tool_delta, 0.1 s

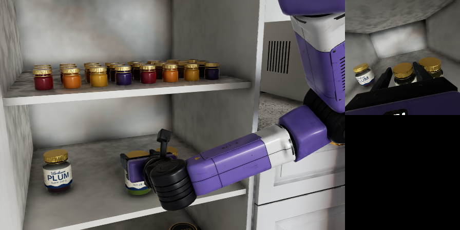R -93 308 769, -36 16 92, 93 0 36, 69. Camera 412, 0 25 97, 100 1 0

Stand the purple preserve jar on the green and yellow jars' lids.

R500499465500500500535
